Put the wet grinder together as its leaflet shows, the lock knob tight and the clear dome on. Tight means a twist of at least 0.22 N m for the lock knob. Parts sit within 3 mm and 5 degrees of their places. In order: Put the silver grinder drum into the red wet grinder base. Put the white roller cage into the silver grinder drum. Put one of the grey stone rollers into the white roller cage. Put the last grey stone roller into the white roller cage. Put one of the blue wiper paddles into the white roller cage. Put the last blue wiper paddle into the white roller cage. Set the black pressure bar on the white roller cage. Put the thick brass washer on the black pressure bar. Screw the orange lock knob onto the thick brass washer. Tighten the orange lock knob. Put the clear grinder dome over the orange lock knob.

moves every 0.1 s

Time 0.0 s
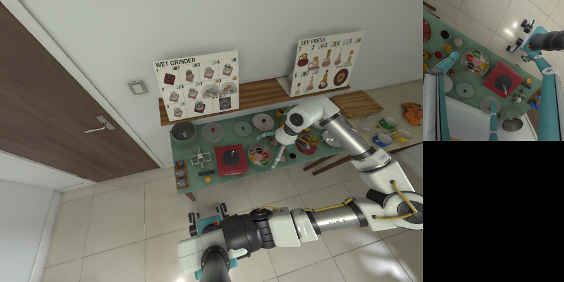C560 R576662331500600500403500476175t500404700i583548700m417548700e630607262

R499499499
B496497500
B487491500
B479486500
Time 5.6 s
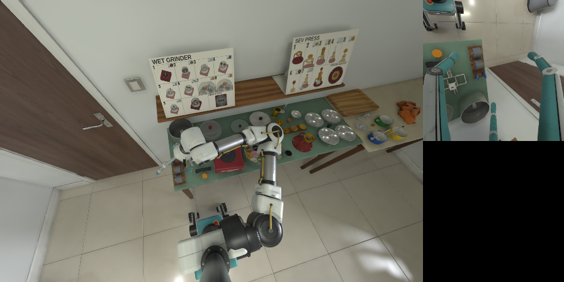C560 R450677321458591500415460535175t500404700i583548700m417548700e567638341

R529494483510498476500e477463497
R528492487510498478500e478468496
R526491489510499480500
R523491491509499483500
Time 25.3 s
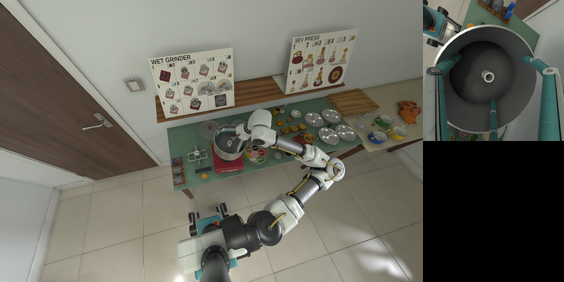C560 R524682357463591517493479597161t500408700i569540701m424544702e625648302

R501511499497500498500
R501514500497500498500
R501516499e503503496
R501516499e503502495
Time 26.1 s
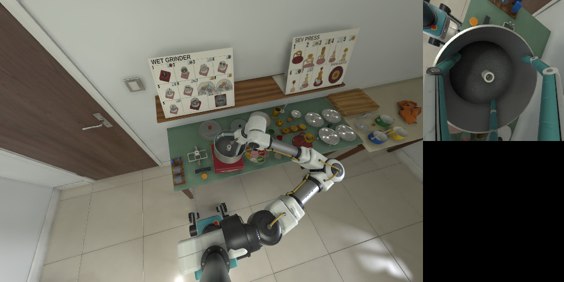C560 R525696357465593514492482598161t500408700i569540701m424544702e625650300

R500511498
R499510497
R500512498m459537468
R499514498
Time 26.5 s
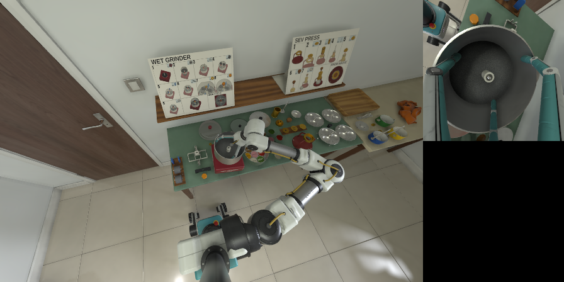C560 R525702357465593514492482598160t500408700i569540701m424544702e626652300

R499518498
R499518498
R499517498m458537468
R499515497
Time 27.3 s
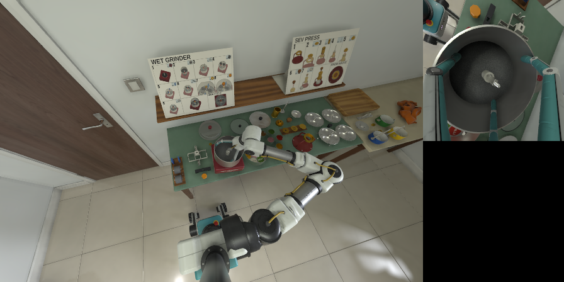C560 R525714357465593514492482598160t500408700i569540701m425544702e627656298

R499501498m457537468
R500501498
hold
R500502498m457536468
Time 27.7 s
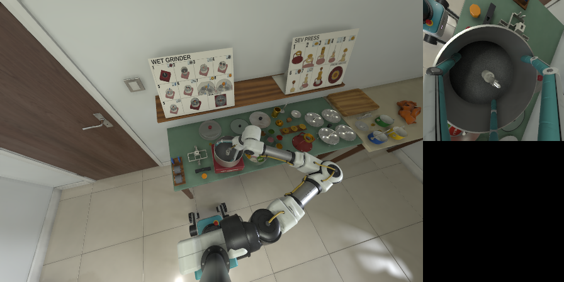C560 R525714358465593514492482598161t500408700i569540701m425545702e627656299

hold
hold
Rm457535468
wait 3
Ri557532469m456535468
hold
Rm456534468
hold
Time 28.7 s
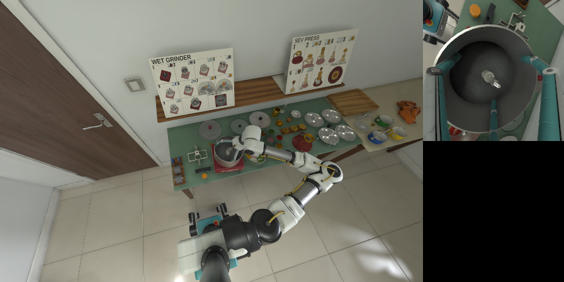C560 R525714358465593514492482598160t500408700i569540701m425545702e627656299

hold
hold
hold
Rm455534468
Ri557532468
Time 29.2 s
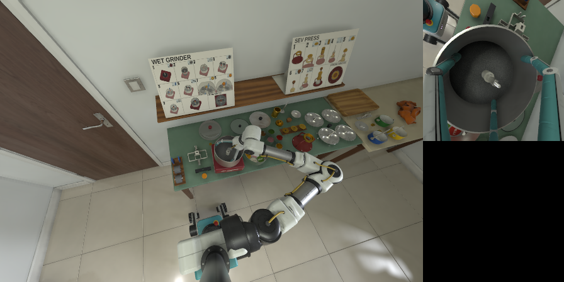C560 R525714358465593514492482598160t500408700i569540701m425545702e627656299

hold
Rm455533468
hold
hold
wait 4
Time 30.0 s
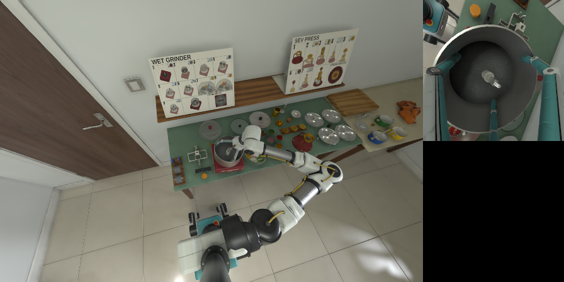C560 R525714358466593514492482598161t500408700i569540701m425545702e627656299

Ri556533469
Rm455532468
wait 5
Rm454532468
hold
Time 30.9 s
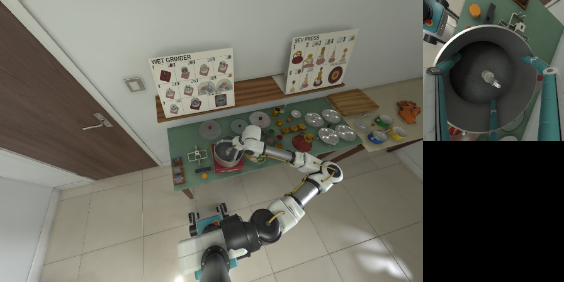C560 R525714358465593514492482598160t500408700i569540701m424544702e627656299

hold
R499501498t500495497i513507495m487510492
Rt500507499i498499498m500500496
R499500498t500510499i494496499m503498497
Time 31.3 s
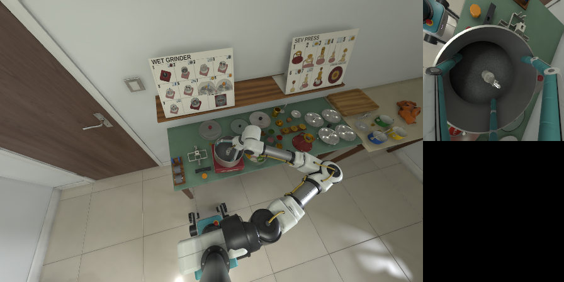C560 R525714358465593514492482598153t500413700i568540700m428541702e627656300

R500499498t500510499i491493500m505497498
R501498498t500511500i489493501m507496499
Rt500512500i489494500m508496499
R500497499t500512500i490494500m509495499
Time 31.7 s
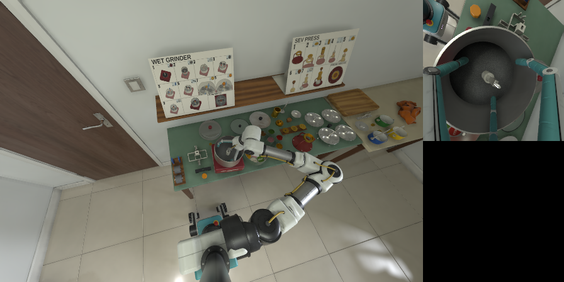C560 R525714358465593514492482598125t500429700i555532700m438536700e627656299

R500496499t500512500i490495500m510494500
R499492499t500512500i490494500m511494500
R499486498t500512500i490494500m511494500
R499477498t500512500i490494500m510494500
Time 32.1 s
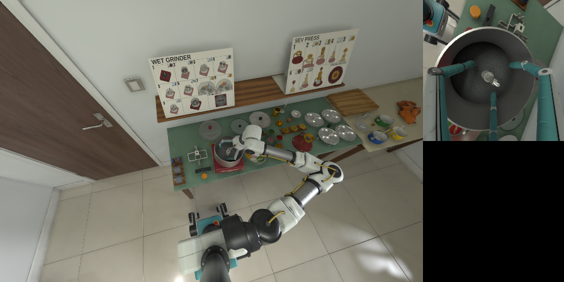C560 R525712358465593514492482598093t500445700i542524700m452528699e627655299

R499469498t500512500i490494500m510494500
R499460499t500512500i489494500m510494500e498486503
R498453499t500512500i490494500m510494500e497487505
R496454499t500512500i495497500m510494500e494487508
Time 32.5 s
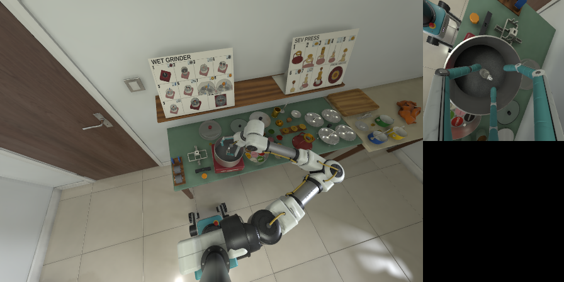C560 R525701358465593514492482598062t500462700i528516700m465520699e626652300

R490461499500499499500t500505500i497498500m509494500e491491513
R477473501500496497500t500505500m504497500e480491526
R461485503501493494500t500502500i498499500
R445498505501488491500t500517495i480488493m519489494
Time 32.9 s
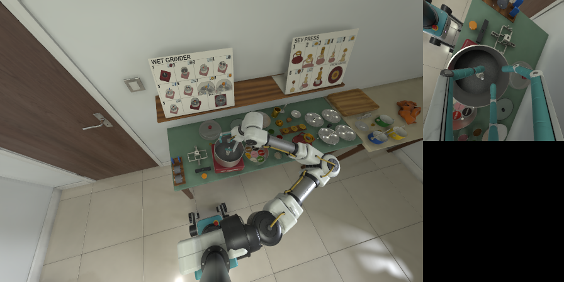C560 R519690359467593513488482598048t500470700i525514700m473515700e620649309

R434509506501483488500t500501500i500501500m502499500
R430518506501479486500i506504501
R430525506501477485500
R433532506500477485500
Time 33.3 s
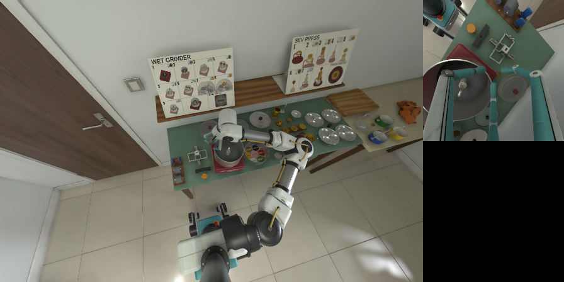C560 R498695361479597508465485592044t500471700i524514699m475514699e597648329

R437538506499477486500t500499500e423506537
R441544506498477486500
R446548506498478488500
R457549505499483491500
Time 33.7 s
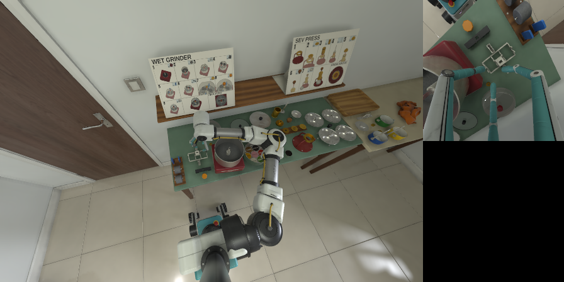C560 R480710363494600501440496580046t500471700i525515699m475514699e572651340

R468547503499489494500
R483537501500494497500
R492525499
R498512499
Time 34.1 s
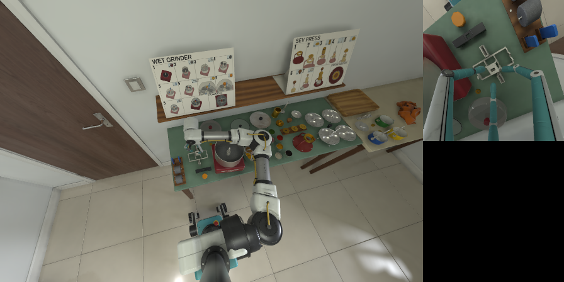C560 R473723364500600499432500573046t500470700i525515699m475514699e562657342

R500505499
hold
hold
hold
hold
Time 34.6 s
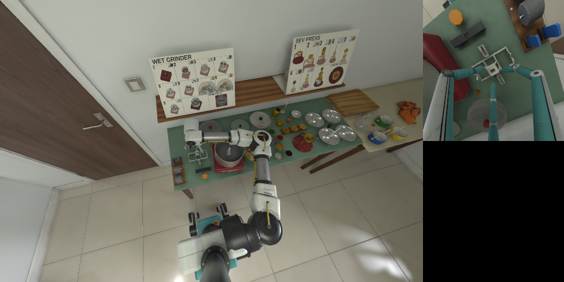C560 R473725364500600500432500573046t500470700i525515699m475514699e562658342

R500508499
R500517500
R500524500
R500524499e500510499
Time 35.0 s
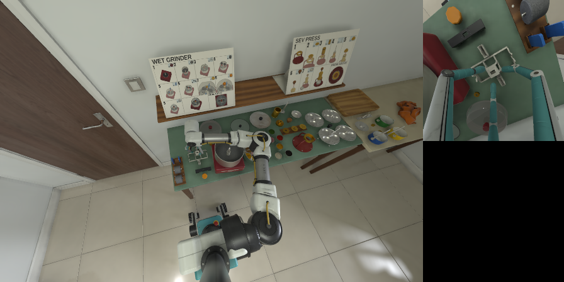C560 R473730364500600500432500573046t500470700i525515699m475514699e562660342

R499519499
R499514498
R500509499
R500504499
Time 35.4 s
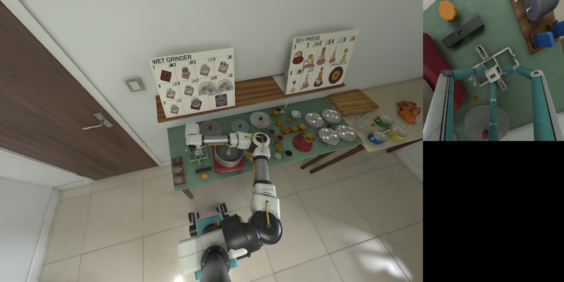C560 R473736364500600500432500573046t500470700i525515699m475514699e562662342

hold
hold
Rt500503500i499499501m503499500
Rt500505500i497498501m505498500
Rt500505500i496498500
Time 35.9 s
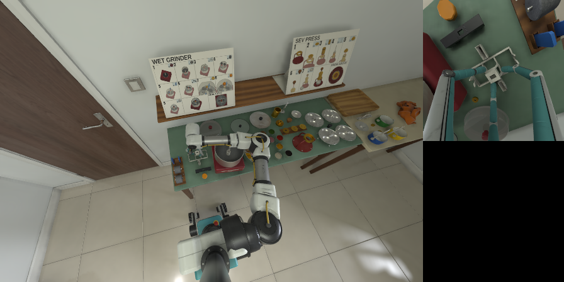C560 R473736364500600500432500573041t500474700i524514700m478513699e562663342

Rt500505500i495497500m504497500
Rt500505500i495497500m504497500
Rt500505500i496497500m504497500
Rt500499500i495497500m500500499
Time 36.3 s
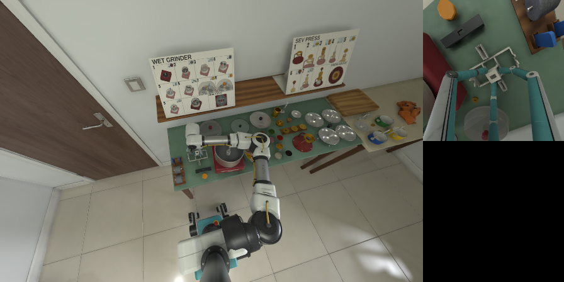C560 R473736364500600500432500573030t500478700i518510700m481511700e562663342

Rt500499500i495497500
Ri495497500
Rt500504499i496498499m504498500
Rt500509497i492495496m510494497
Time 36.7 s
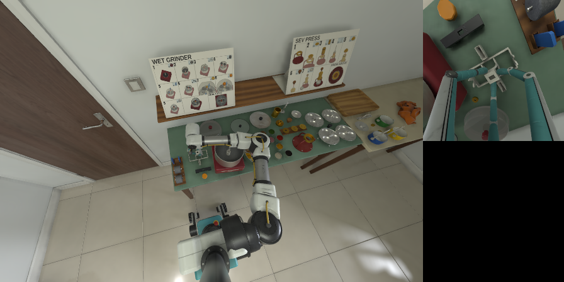C560 R473736364500600500432500573027t500478700i513507700m481512699e562663342

Rt500511496i489494495m513492496
R499497499t500512497i487493495m514491495
R499486499t500513496i486492494m516489494
R500471498i485491494
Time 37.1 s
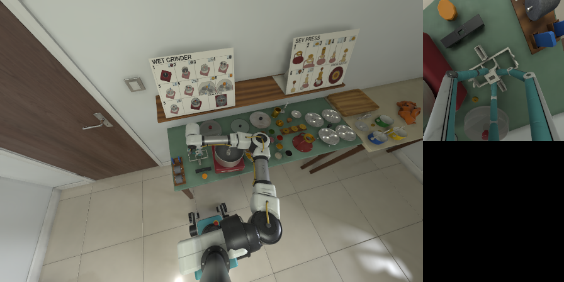C560 R473735364500600500432500573023t500480699i511507698m482512699e562662342

R501453498501501499500m517488494
R504441497t500513496i485491494m518488493
R505434497500502499500t500515496i483490493m520486492e502466501
R507432497500502500500t500517495i481489492m522485491e503465500
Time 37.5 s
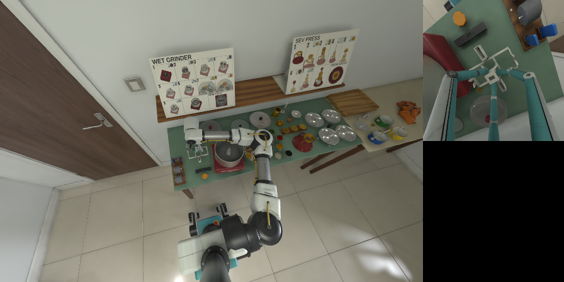C560 R474718364500600501433500574023t500481699i511506698m483511699e563654342

R508431496500503500500t500518494i480489491m523484490e506464498
R510432495500503500500e506458496
R514435494500503499500e511454493
R520440493e515456491
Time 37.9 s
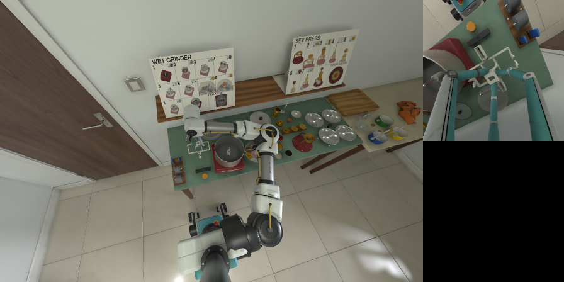C560 R477696363500600501435499576022t500481698i511507698m483511699e565640341

R530451493500502499500e527460487
R539462492499503500500
R551473491
R559482490499503500500e553493480
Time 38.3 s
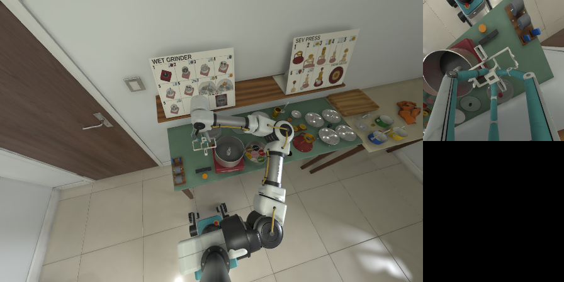C560 R489682360500600500437500578022t500481698i511507698m483511699e575629337

R564490490500503499500e558498476
R565494490500503499500
R564499491
R561503492500502500500
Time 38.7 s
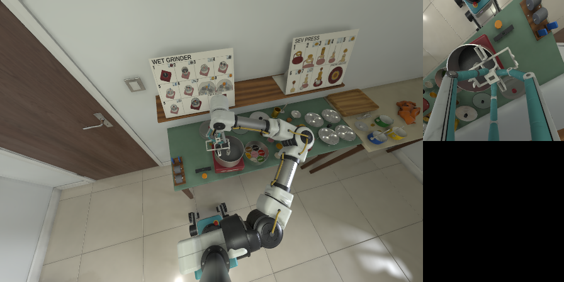C560 R510680358500600501440499580022t500481698i511507698m483511699e594630329

R552506494
R541507495
R526505497t500517495m524483490
R514503498
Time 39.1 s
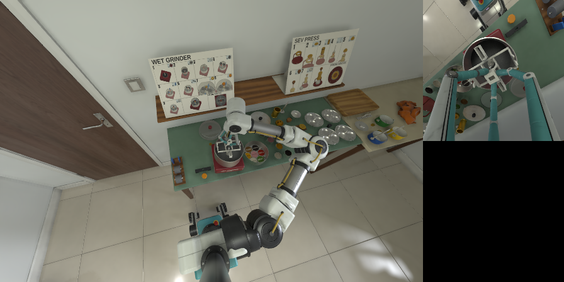C560 R525682357499600501441499580022t500481698i511506698m483511699e606634321

hold
R500499499500500499500
hold
hold
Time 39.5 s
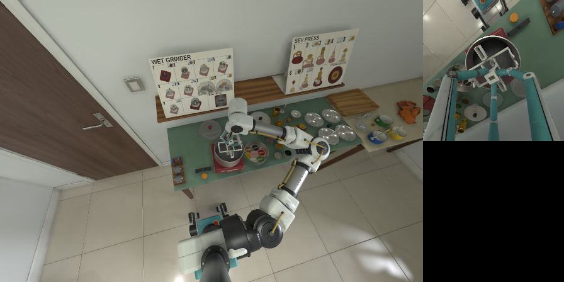C560 R527683356500600501441500580022t500481698i511506698m483511699e607635320

hold
Ri481490492m523483489
R499504498
R498514498501500499500
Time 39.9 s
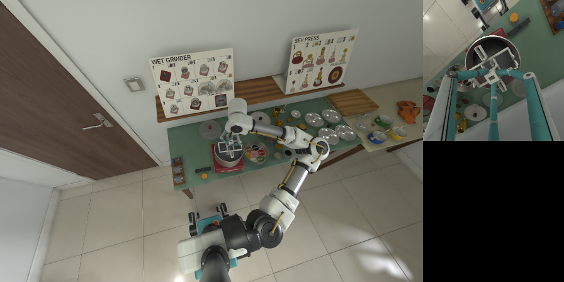C560 R527684357500600501441500580022t500481699i511506698m483511699e607635320

R497523497
R497528498501500499500e503510499
R497528498501500499500
R498526498
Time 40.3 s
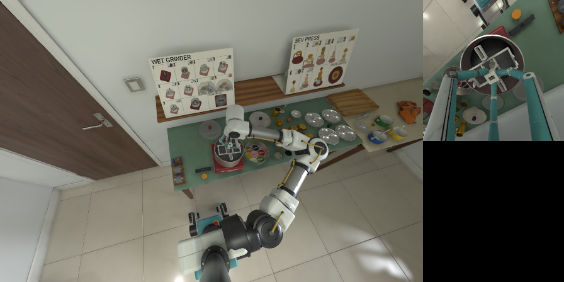C560 R526693356502600502441500581022t500481699i511506698m483511699e607637320

R499522498
R499519498
R500515499
R499512499
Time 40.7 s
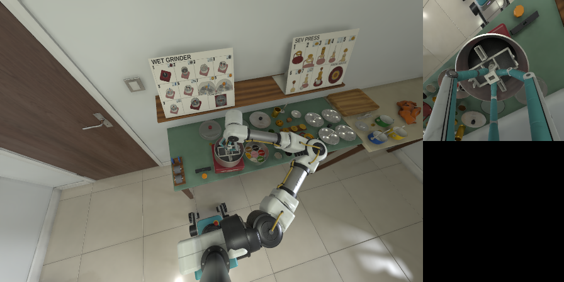C560 R527699356502600502441500581022t500481699i511506698m483511699e608640320

R499512499t500517495i481491492m523482489
R499514499
R499516498
R499516498
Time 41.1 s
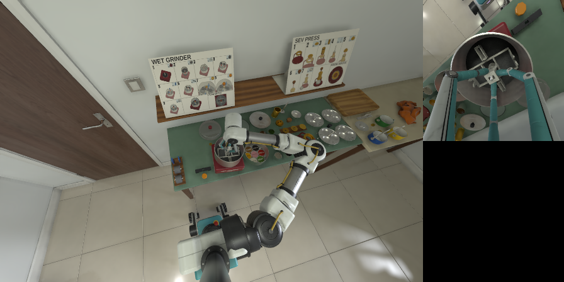C560 R526705356502600502441500581022t500481699i511507698m483511699e609643320

R499513499
R499509499
R499506499
hold
